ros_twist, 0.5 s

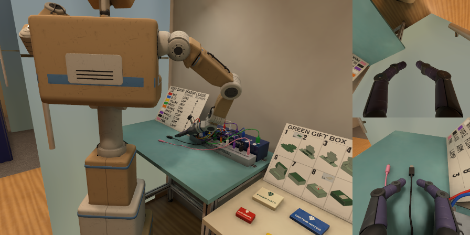R 342 -297 881, 47 74 -49, 84 -54 0, 23, tips 0 -20 146, 0 19 147. L 341 198 1130, 33 10 -94, -27 96 1, 20, tips 0 18 146, 0 -18 147. Base. Camera -833 -297 1352, 96 2 -29, 3 -100 3

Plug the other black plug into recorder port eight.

right_twist: {linear: {x: 0.046, y: 0.068, z: -0.042}, angular: {x: -0.01, y: -0.01, z: -0.03}}
right_gripper: {position: 0.026}
right_thumb: {thumb_x: 0.000, thumb_y: 0.000, thumb_z: 0.000}
right_index: {index_x: 0.000, index_y: 0.000, index_z: 0.000}
left_twist: {linear: {x: 0.000, y: 0.000, z: 0.000}, angular: {x: 0.00, y: 0.00, z: 0.00}}
left_gripper: {position: 0.021}
left_thumb: {thumb_x: 0.000, thumb_y: 0.000, thumb_z: 0.000}
left_index: {index_x: 0.000, index_y: 0.000, index_z: 0.000}
cmd_vel: {linear: {x: 0.000, y: 0.000}, angular: {z: 0.000}}
